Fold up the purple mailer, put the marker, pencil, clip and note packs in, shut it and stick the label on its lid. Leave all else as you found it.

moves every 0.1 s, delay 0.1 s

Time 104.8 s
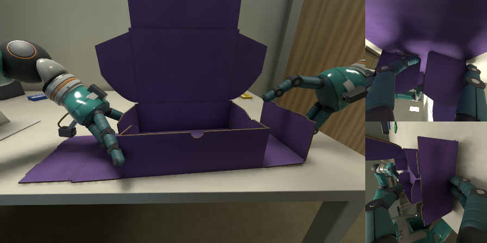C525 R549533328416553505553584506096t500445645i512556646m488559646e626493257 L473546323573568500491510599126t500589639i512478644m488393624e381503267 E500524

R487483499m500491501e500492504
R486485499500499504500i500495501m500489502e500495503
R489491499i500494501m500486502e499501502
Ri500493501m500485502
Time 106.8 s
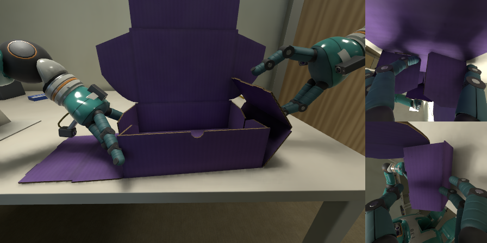C525 R541520328414551505551586506082t500445645i512554647m488534647e627488259 L473546323573568500491510599126t500589638i512478644m488393624e381503267 E500524

Rm500520500
Rm500523500
Rm500525499
Rm500526498
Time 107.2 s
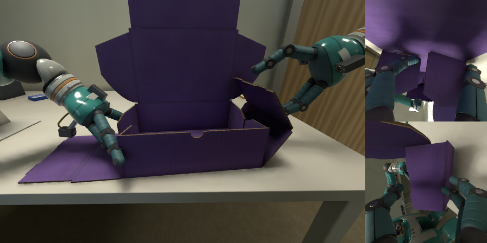C525 R541520328414550504550586506085t500444645i512554647m488540647e626488260 L473546323573568500491510599126t500589638i512478644m488393624e381503267 E500524

Rm500528498
Rm500528497
Rm500526497
Rm500524497
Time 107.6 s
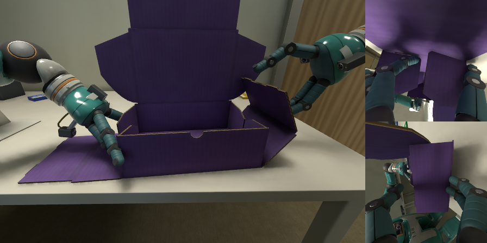C525 R542519328414551504551586506090t500445645i512554647m488550646e627487260 L472546323573568500491510599126t500589638i512478644m488393624e381503267 E500524

hold
Ri500495500m500514499
R492507500i500490501m500509500
Ri500487501m500503501
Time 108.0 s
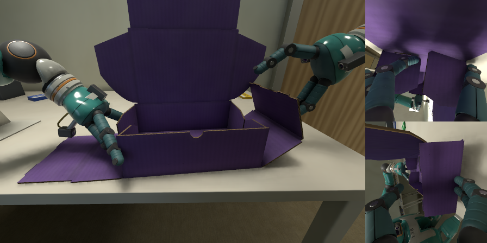C525 R543520328415553505553584505104t500445645i512564645m488568644e627486260 L472546323573568500491510599126t500589639i512478644m488393624e381503267 E500524

Ri500484502m500498502
Ri500486501m500491503
Ri500490501m500483505
Ri500494501m500478506
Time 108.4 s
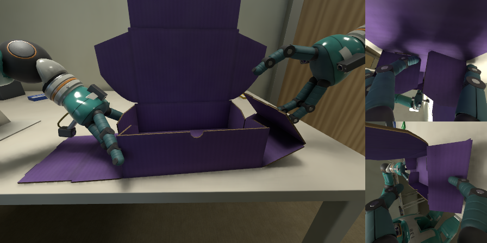C525 R542520328415553505553584506102t500445645i512551646m488577642e627486260 L473546323573568500491510599126t500589639i512478644m488393624e381503267 E500524

Ri500497501m500474506
Ri500500501m500471506
Ri500503500m500468505
Ri500505500m500469504
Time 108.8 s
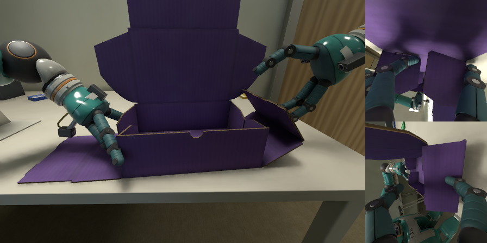C525 R543520328416553505554584506096t500445645i512546647m488569644e627486260 L472546323573568500491510599126t500589639i512478644m488393624e381503267 E500524

Ri500506500m500476502
Ri500505500m500491502
Ri500504500m500502502
Rm500509502
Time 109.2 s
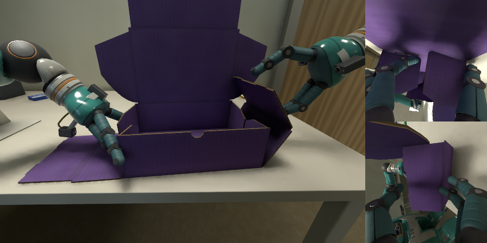C525 R541520328414551504551586506081t500445645i512552647m488535646e626488260 L473546322573568500491511599126t500589639i512478644m488393624e381503267 E500524

Rm500513501
Rm500517500
Rm500521500
Rm500523499
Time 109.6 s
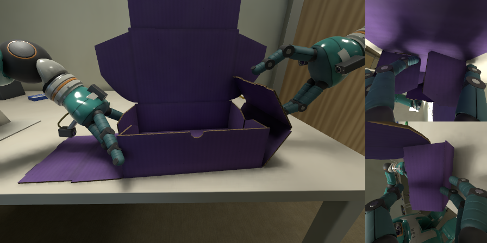C525 R541520328414550504550586506084t500445645i512554647m488537647e626488260 L473546323573568500491510599126t500589639i512478644m488393624e381503267 E500524

Rm500525499
Rm500526498
Rm500526498
Rm500526498
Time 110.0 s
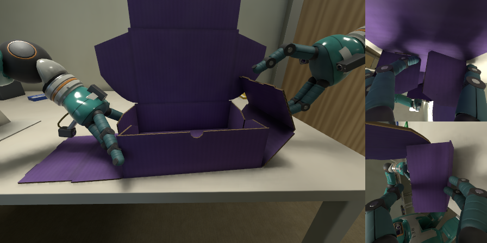C525 R542519328414551504551586506088t500445645i512554647m488546646e626487260 L473546323573568500491510599126t500589639i512478644m488393624e381503267 E500524

Rm500524498
Rm500521498
hold
Ri500495500m500512499
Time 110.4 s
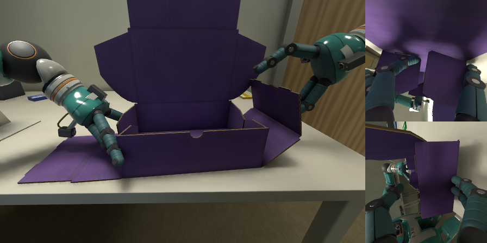C525 R543519328415552504553585505099t500445645i512560646m488562645e627486260 L472546323573568500491510599126t500589639i512478644m488393624e381503267 E500524

Ri500491501m500508500
Ri500488501m500503501
Ri500486502m500498502
Ri500486502m500492503
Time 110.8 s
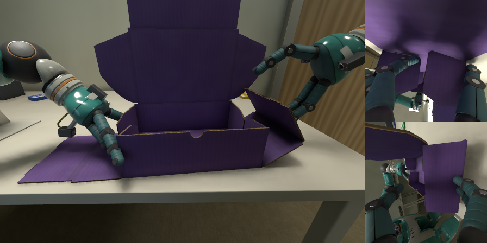C525 R543520328415553505553584506104t500445645i512562645m488571644e627486260 L472546323573568500491510599126t500589639i512478644m488393624e381503267 E500524

Ri500489501m500485504
Rm500480505
Rm500477505
Ri500499500m500474505
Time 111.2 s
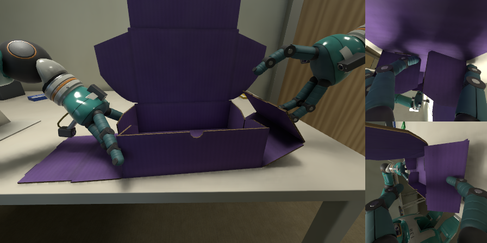C525 R542520328416553505554584506098t500445645i512548647m488572643e627486260 L472546323573568500491510599126t500589639i512478644m488393624e381503267 E500524

Ri500502501m500472505
Ri500504501m500473504
Ri500506500m500481502
Ri500505500m500494502
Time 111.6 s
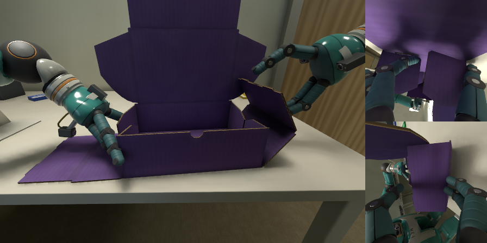C525 R542520328415552504552585506083t500445645i512549647m488541647e627486260 L473546323573568500491511599126t500589639i512478644m488393624e381503267 E500524

Ri500504499m500504502
Rm500510502
Rm500515501
Ri500501500m500519500
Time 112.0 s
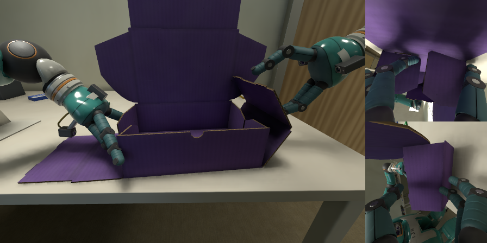C525 R541520328414550504550586506083t500445645i512553647m488535647e626488260 L473546323573568500491510599126t500589639i512478644m488393624e381503267 E500524

Rm500522500
Rm500524499
Rm500526498
Rm500527498
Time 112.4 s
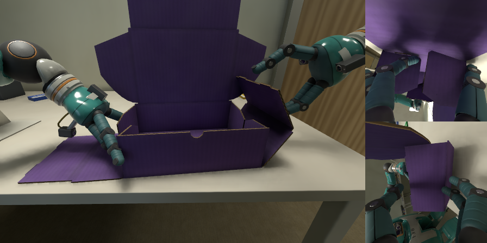C525 R541520328414550504550586506086t500445645i512554647m488541647e626488260 L473546323573568500491510599126t500589639i512478644m488393624e381503267 E500524

Rm500527497
Rm500526497
Rm500524497
hold
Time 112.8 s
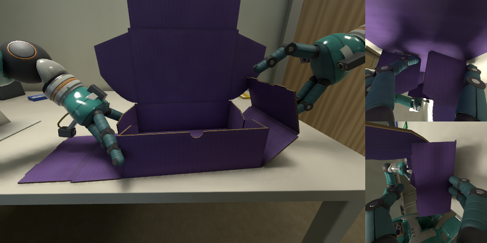C525 R542519328414551504552586506092t500445645i512554647m488555645e627487260 L472546323573568500491510599126t500589639i512478644m488393624e381503267 E500524

Rm500514499
Ri500492501m500509500
Ri500489502m500504501
Ri500486502m500499502
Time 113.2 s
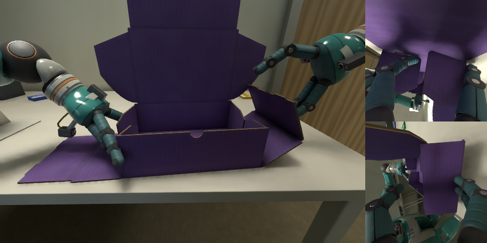C525 R543520328415553505553585505103t500445645i512563645m488568644e627486260 L472546323573568500491511599126t500589639i512478644m488393624e381503267 E500524

Ri500485502m500494503
Ri500487502m500489504
Rm500483505
Rm500479505
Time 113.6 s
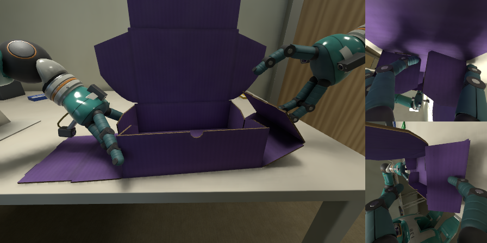C525 R542520328415553505553584506100t500445645i512550647m488574643e627486260 L472546323573568500491510599126t500589639i512478644m488393624e381503267 E500524

Ri500498500m500475505
Rm500472505
Ri500503500m500471504
Ri500505500m500474503
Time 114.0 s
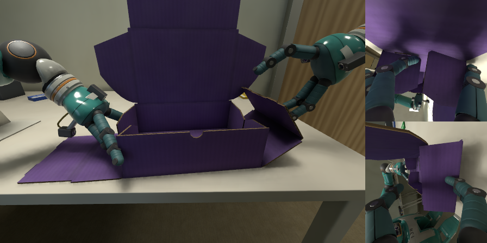C525 R543520328416553505554584506091t500445645i512546647m488559645e627486260 L472546323573568500491510599126t500589639i512478644m488393624e381503267 E500524

Ri500506500m500486502
Ri500505499m500499502
Ri500504499m500507502
Rm500512501
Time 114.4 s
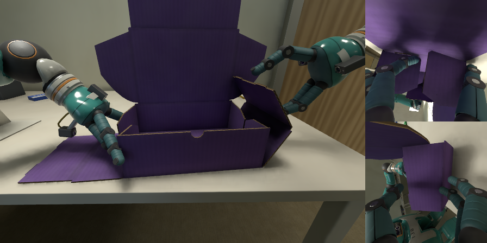C525 R541520328414551504551586506082t500445645i512552647m488535647e626488260 L473546323573568500491511599126t500589639i512478644m488393624e381503267 E500524

Rm500516501
Rm500519500
Rm500522500
Rm500524499
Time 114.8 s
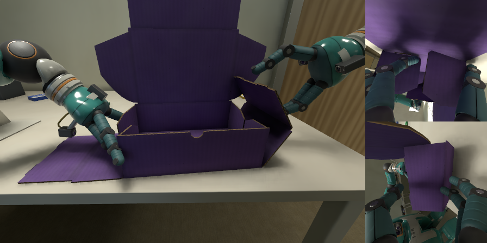C525 R541520328414550504550586506084t500445645i512554646m488538647e626488260 L473546323573568500491510599126t500589639i512478644m488393624e381503267 E500524

Rm500526498
Rm500527498
Rm500527497
Rm500525497
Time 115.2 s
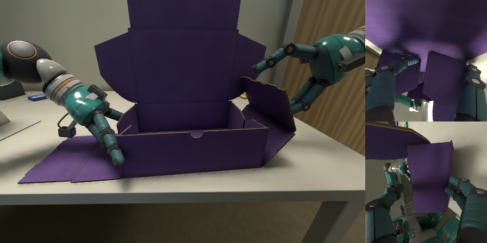C525 R542519328414551504551586506088t500445645i512554646m488547646e627487260 L472546323573568500491510599126t500589639i512478644m488393624e381503267 E500524

Rm500523497
hold
Rm500513500
Ri500492502m500508501
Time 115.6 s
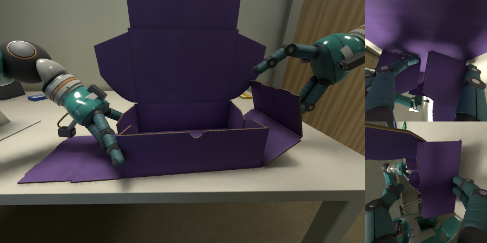C525 R543520328415553505553585505101t500445645i512562645m488565644e627486260 L472546323573568500491511599126t500589639i512478644m488393624e381503267 E500524

Ri500488502m500503501
Ri500486502m500496502
Ri500488502m500489504
Ri500491501m500483505
